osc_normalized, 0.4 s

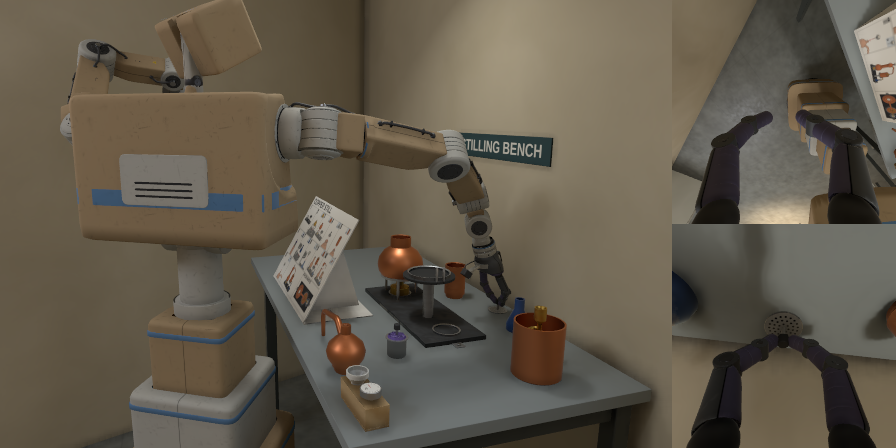R 400 -667 32, 22 -27 -94, 78 62 0, 9, tips 0 -14 145, 0 11 146. L 406 278 352, 0 0 -100, 0 -100 0, 26, tips 0 22 146, 0 -21 147. Base. Camera -1004 -580 525, 95 25 -21, 25 -97 -1

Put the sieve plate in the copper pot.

[0.006, 0.031, 0.286, -0.008, 0.007, 0.065, 1.00, 0.000, 0.000, 0.000, 0.000, 0.000, 0.000, 0.000, 0.000, 0.000, 0.000, 0.000, 0.000, 0.58, 0.000, 0.000, 0.000, 0.000, 0.000, 0.000, 0.000, 0.000, 0.000]
